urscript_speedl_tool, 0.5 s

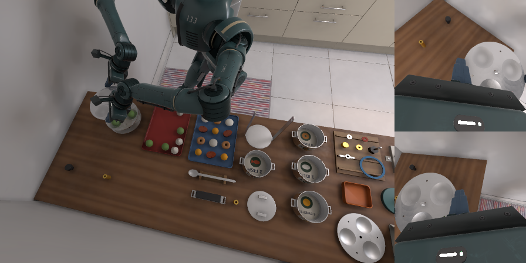R -436 637 493, -69 71 -13, -20 -1 98, 0. L -397 633 317, -68 71 -18, -24 2 97, 0. Base. Camera 833, -5 93 37, 100 6 0

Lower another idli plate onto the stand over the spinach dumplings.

speedl(in_tool([-0.076, 0.000, 0.078, 0.00, 0.00, 0.00]), a=5) # right
rq_move(254) # right
speedl(in_tool([-0.078, 0.001, 0.079, 0.00, 0.00, 0.00]), a=5) # left
rq_move(255) # left
set_base([0.000, 0.000, 0.000])
